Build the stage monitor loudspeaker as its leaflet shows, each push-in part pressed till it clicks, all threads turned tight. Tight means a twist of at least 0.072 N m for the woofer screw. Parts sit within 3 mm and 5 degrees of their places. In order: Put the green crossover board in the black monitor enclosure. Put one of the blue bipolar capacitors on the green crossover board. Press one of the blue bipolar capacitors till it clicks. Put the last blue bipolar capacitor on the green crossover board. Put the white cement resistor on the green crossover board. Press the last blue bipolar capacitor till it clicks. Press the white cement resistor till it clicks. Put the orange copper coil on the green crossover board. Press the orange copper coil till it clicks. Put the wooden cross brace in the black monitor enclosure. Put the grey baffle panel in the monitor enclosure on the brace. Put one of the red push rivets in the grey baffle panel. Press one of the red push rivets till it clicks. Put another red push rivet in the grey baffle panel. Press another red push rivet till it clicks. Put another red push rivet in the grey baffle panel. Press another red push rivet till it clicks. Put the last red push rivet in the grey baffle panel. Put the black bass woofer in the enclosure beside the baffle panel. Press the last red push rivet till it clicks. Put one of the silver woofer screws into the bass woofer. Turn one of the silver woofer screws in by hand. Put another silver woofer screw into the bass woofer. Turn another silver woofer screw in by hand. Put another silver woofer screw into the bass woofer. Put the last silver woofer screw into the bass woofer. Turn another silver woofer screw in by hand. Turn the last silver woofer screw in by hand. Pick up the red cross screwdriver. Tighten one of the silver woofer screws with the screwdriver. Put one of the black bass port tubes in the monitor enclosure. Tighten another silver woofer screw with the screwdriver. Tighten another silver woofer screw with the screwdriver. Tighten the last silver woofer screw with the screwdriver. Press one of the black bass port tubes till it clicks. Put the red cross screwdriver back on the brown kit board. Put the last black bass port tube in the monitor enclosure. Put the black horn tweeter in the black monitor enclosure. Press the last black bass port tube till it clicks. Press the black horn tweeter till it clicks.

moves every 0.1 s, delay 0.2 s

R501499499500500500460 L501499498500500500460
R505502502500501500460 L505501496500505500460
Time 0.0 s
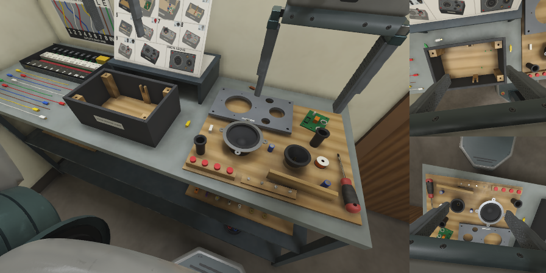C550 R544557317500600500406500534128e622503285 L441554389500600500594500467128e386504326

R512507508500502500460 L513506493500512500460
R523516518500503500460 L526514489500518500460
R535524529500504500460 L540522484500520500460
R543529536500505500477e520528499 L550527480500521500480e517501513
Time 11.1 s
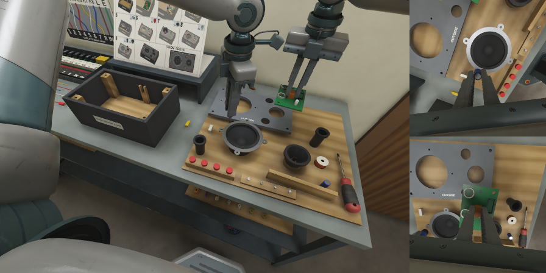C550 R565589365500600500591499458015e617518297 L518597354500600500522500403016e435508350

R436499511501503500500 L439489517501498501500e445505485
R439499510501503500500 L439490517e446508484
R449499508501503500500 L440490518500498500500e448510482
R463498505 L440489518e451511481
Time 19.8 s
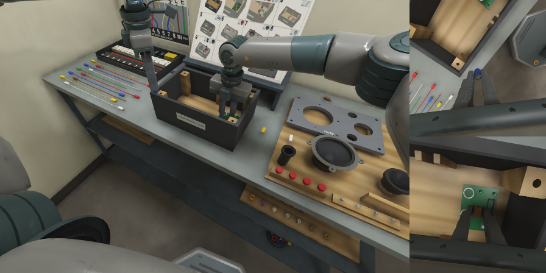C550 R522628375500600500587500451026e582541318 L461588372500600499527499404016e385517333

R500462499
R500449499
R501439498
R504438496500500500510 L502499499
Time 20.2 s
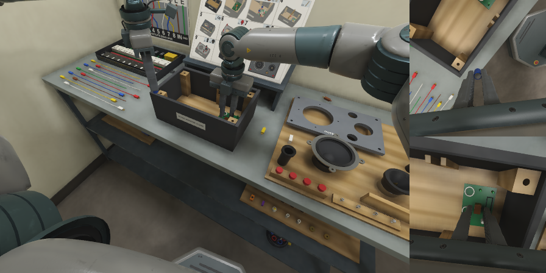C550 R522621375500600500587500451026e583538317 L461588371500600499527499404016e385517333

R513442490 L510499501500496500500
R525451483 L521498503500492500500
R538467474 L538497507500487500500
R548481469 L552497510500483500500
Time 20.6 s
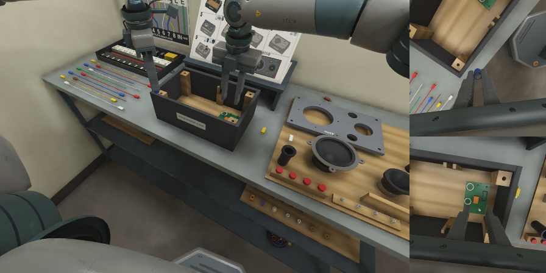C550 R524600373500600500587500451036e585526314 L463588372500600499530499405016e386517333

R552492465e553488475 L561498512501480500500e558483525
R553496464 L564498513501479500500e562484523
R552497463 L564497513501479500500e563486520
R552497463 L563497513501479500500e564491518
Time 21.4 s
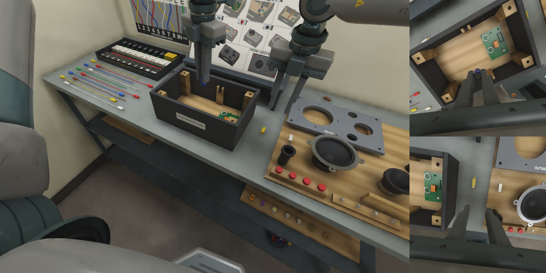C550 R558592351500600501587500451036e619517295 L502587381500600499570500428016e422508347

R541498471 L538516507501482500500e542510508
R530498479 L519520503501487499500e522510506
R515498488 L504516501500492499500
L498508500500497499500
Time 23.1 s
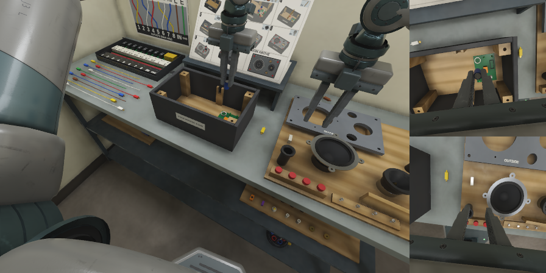C550 R577592338500600500587500451036e637517278 L520594386500600500587500451016e443510352

L500545501e506523509
L500552499e508527510
L500551499e507526509
L499545498e506525508
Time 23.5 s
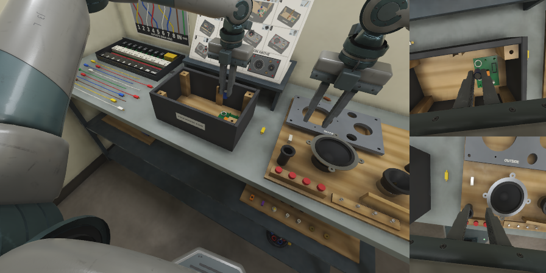C550 R577592338500600500587500451036e637517278 L520607386500600500587500451016e444515354

L499534499
L500520499
hold
hold
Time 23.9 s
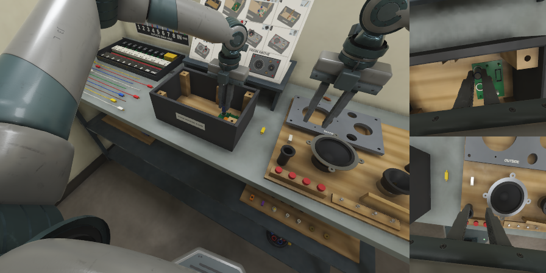C550 R577592338500600500587500451036e637517278 L520622386500600500587500451016e446523356

hold
L499499498
L499500498
hold
hold
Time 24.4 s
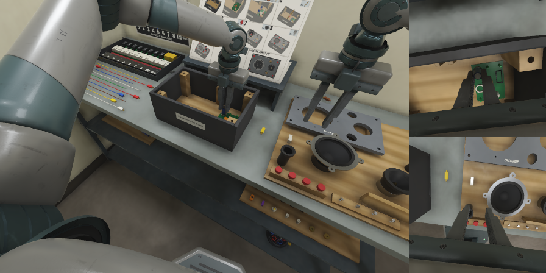C550 R577592338500600500587500451036e637517278 L520624386500600500587500451016e446525357

L500499499
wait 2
L500500499
L500501499
hold
L500500499
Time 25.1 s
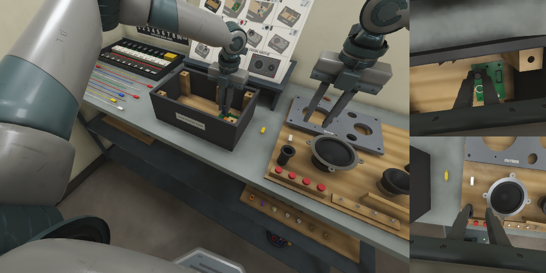C550 R577592338500600500587500451036e637517278 L520624386500600500587500451016e446525357

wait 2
L499500499
L499501499
L499504499
L499505499
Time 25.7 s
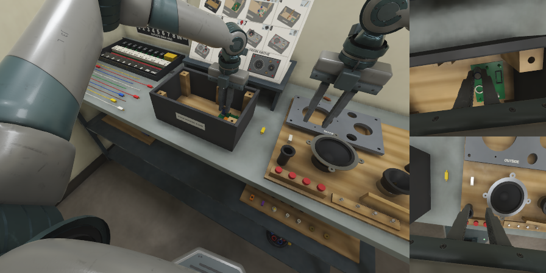C550 R577592338500600500587500451036e637517278 L520624386500600500587500451016e446525357

hold
hold
hold
L500502499500500500510
L500502499500500500509
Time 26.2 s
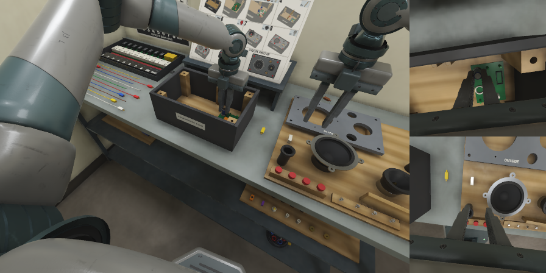C550 R577592338500600500587500451036e637517278 L520626386500600500587500451016e446526357

hold
L499499500
L499497499
L499494499
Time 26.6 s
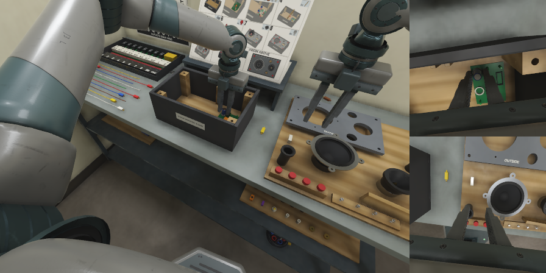C550 R577592338500600500587500451036e637517278 L520626386500600500587500451025e446526357

L500490499
L500486499
L499486499
L499490499
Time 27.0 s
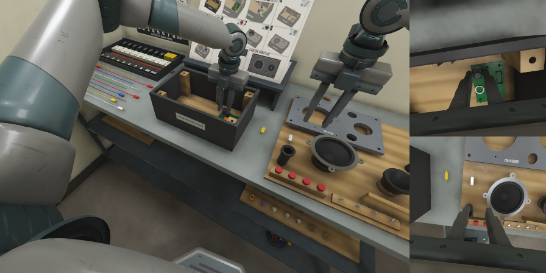C550 R577592338500600500587500451036e637517278 L520624386500600500587500451025e446525357

hold
hold
L500498499
L500498499500500500481
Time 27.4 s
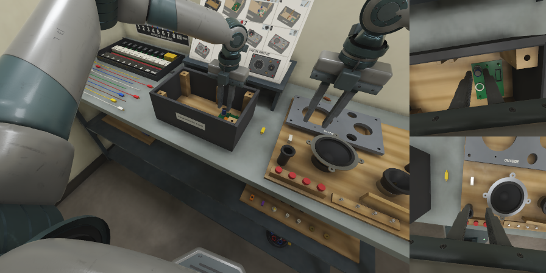C550 R577592338500600500587500451036e637517278 L520621386500600500587500451025e445524357

hold
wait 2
L499501499
L499504499
L499507499
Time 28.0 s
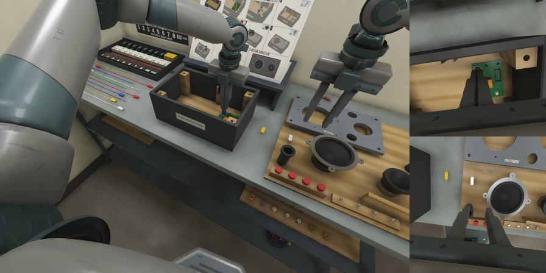C550 R577592338500600500587500451036e637517278 L520621386500600500587500451003e445524357

L500509499
L500509499e506504501
L500512499e506507502
L499515499e505508502
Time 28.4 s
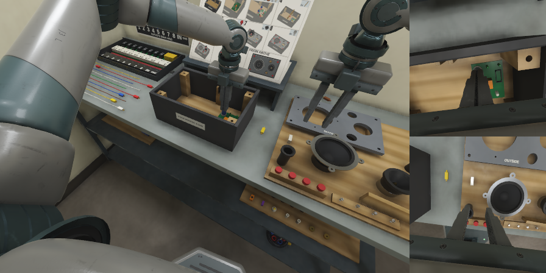C550 R577592338500600500587500451036e637517278 L520623386500600500587500451003e446525357

L500516499
L500517499
hold
hold
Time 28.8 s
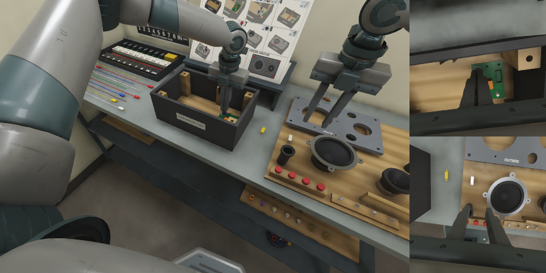C550 R577592339500600500587500451036e638518279 L520623387500600501587500451003e447525358

R507501496 L499508499
R516503489 L499496499
R530506479 L500476499
R541508470 L501453498500501500500e496477493
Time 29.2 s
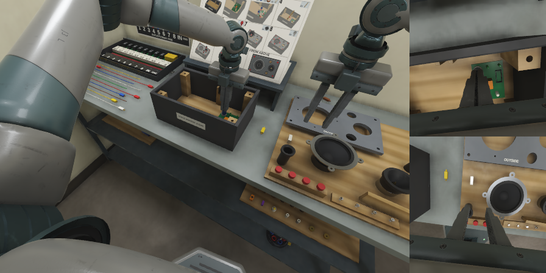C550 R579592338500600500587500451036e638518279 L520623387500600500587500451003e447525358

R547509462 L506437494501508500500e500469490
R550510460 L514436488500516500539
R551511461 L529449482500522500500
R551512463e527517449 L542463477500523500500
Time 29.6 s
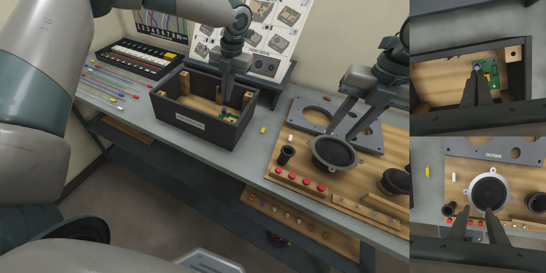C550 R592595327500600500587500451036e648521266 L521608385500600500585500447004e445518355

R550513464e524517448 L551475473500523500500
R550512463e521517447 L552482471500523500500
R550511462e518518447 L544487475500524500500
R550511463 L532491481500525500500
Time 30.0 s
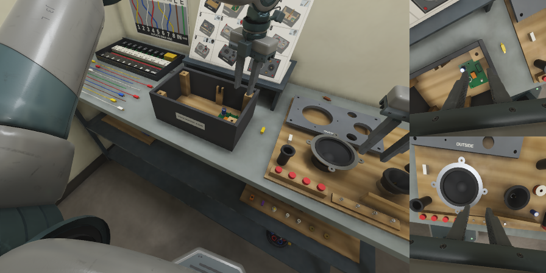C550 R611600315499600500587500451036e658527247 L536595378500600500566500425042e454512352

R549511463 L517495490500532500500e517507500
R549511464 L506497496500541499500e506510503
R549511463 L500499499500547499500e501512505
R549512463 L498500499500549499500
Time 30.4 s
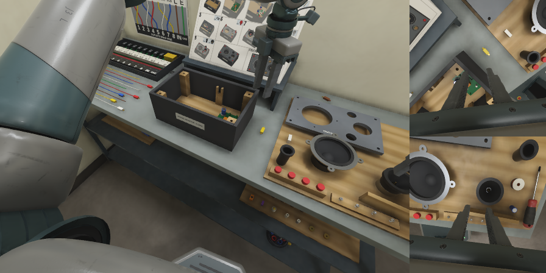C550 R628605302499600500587501451036e664534227 L547592372499600500537501407042e465512351

R546516465 L498500499500549500500e500513505
R542521468 L499500499500546500500
R528524479 L499499500500532500500
R513524489 L498499500500517500500
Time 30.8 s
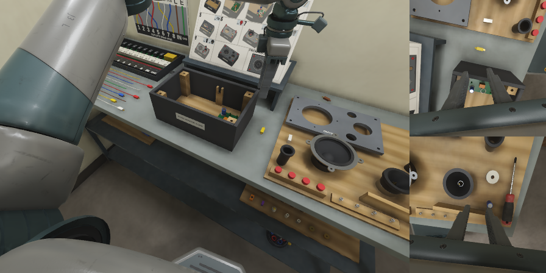C550 R644609291499600500587501451036e666542208 L547592372500600500486500401042e464516353

R503516497 L498499500500505500500
hold
hold
hold
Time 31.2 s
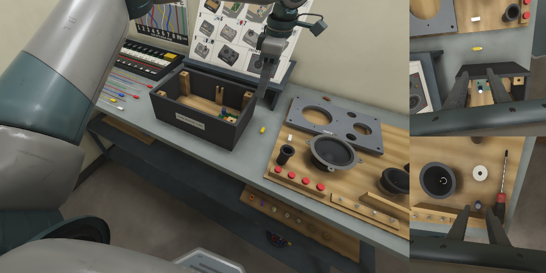C550 R652617286500600500587500451036e666547202 L547592372500600500458500409042e463518354

R499502500500495500500
R499505500500490500500
R499509500500485500500
R499511500500484500500
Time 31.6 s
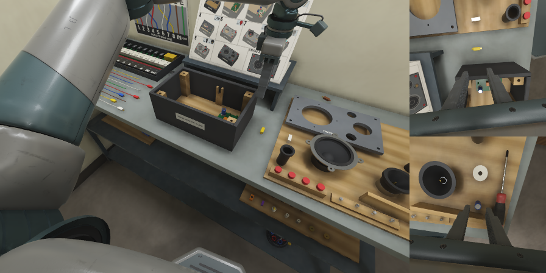C550 R652618286500600500589500454036e666547202 L547592372500600500458500409042e464518354

R499514500500485500500
R499517500500488500500
R499518499
R499517499
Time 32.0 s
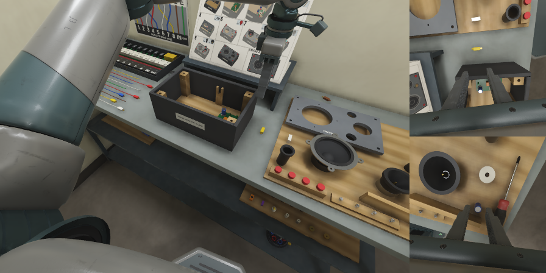C550 R652623286500600499596500471036e666548202 L547592372500600500458500409042e464518354

R499511499501499499500
hold
hold
R499499500500500500500
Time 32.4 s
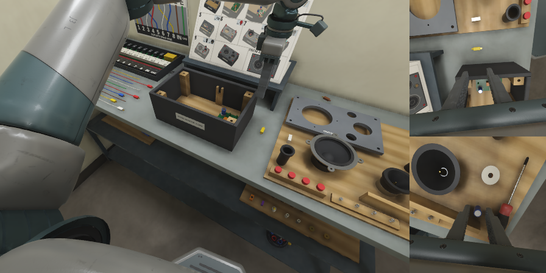C550 R652628286500600500597500475036e666549203 L547592372500600500458500409042e464518354

hold
hold
R499499499500500500464
hold
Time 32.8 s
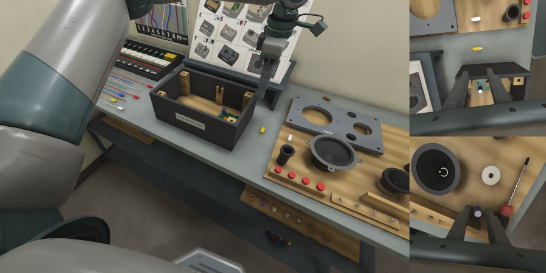C550 R652629286500600500597500475036e666549203 L547592372500600500458500409042e464518354

hold
hold
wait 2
R499488500 L506502495
R498476500500499500500 L515506489
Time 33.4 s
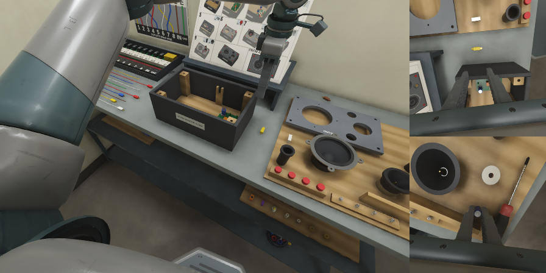C550 R652629286500600500597500475016e666549203 L547592372500600500458500409042e464518354

R494459503500492500500e500488504 L530512480e532504494
R488449507500484500500e500483510 L541516474
R478445515500478500500 L548519470
R467448521500477500500 L550521468
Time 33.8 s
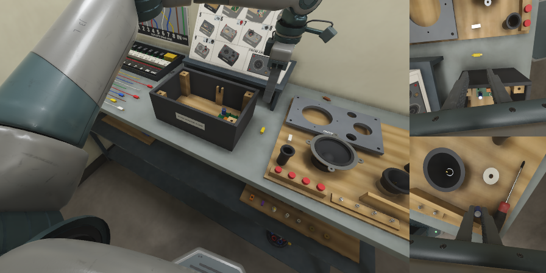C550 R651620287500600500598500480016e666548202 L554595368500600500458500409042e468519353

R458455527499476500500 L548525469
R454459531500476500500 L543528473e545519486
R453463532500476500500 L528529481
R454464531500477500500e492471547 L513526490
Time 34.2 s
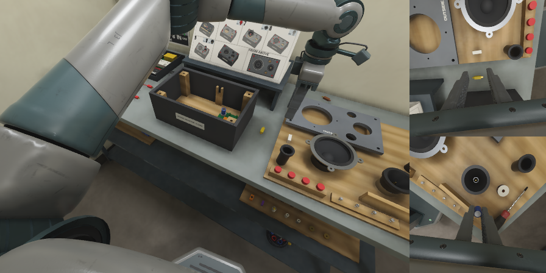C550 R640602294500600500600500509016e666540211 L571603357499600500458499409042e485523349

R461470525500477500500e491475540 L502517497
R470477518500478500500e492482530
R483487510500484501500e496492516
hold
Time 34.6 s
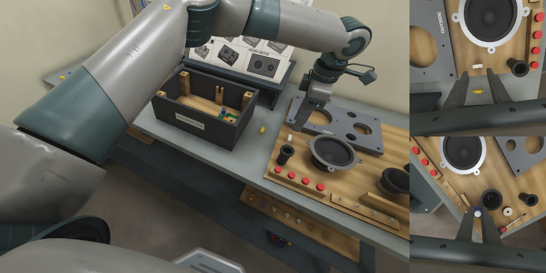C550 R625591304501600500593499537016e663530228 L577612354499600500458500409042e493528347

hold
hold
hold
hold
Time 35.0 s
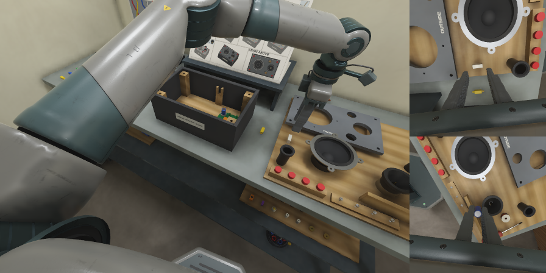C550 R622589306500600500589500546016e662528232 L577612354500600500458500409042e493528347

hold
R498499499
L498499500
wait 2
L499508499
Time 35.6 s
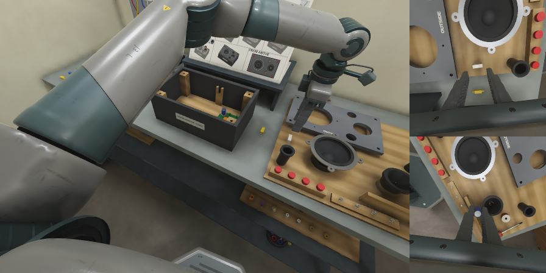C550 R622589306500600500589500546016e662528232 L577612354500600500458500409042e493528347

L500518499
L500533499
L500541499
L499540499
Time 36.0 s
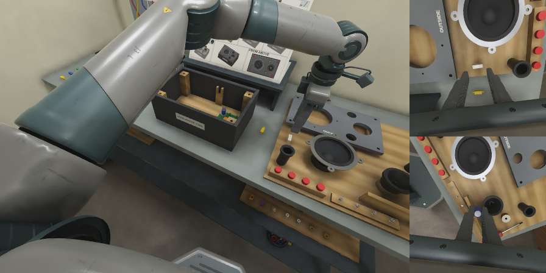C550 R622589306500600500589500546016e662528232 L577615354500600500458500409042e493530348

L499530499e505518500
L499516499
L499506499
hold
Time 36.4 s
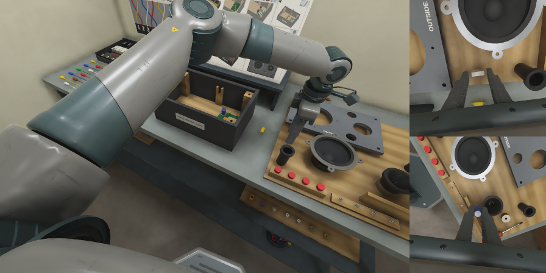C550 R622589306500600500589500546016e662528231 L577628354500600500458500409042e495539348

hold
L498499499500500500460
L498499499500500500460
L499499499500500500460
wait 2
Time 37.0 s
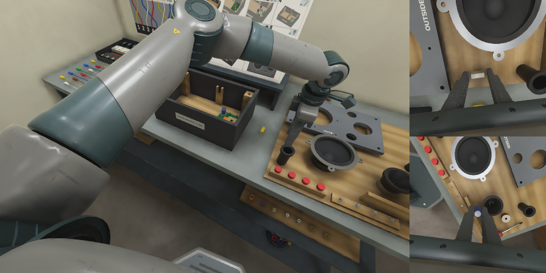C550 R622588306500600500589500546016e662528232 L577630354500600500458500409042e495539348

hold
L498499499500500500490
L498499499500500500490
L498499500500500500490
L499499500
hold
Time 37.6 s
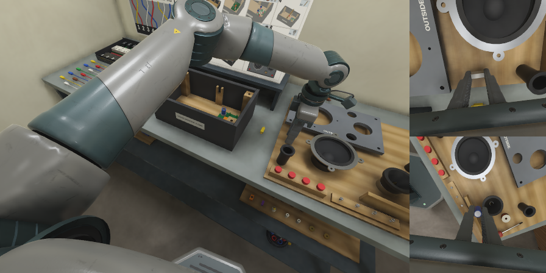C550 R622589306500600500589500546016e662528232 L577630354500600500458500409029e495539348

hold
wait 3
L499489499
L499476499
L499457499
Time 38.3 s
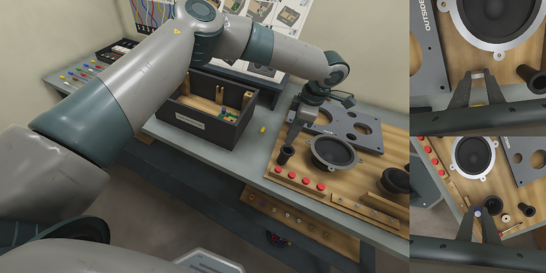C550 R622588306500600500589500546016e662528232 L577630354499600500458500409029e495539348

R497498500 L498444500e495471496
R491498504500498500500 L494435502e493464495
R481498510500496500500 L487436506e487465497
R467499520500493499500 L473448515500501500500e474471503
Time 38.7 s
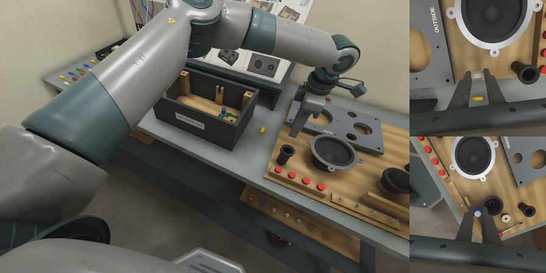C550 R622589306500600500589500546016e662528232 L577618354500600500458500409029e494532348

R455498529500490499500 L458463523
R447498534501489500500 L446479530
R444498535501489501500e476487555 L442488533499501500500
R444498534501489501500 L441493533
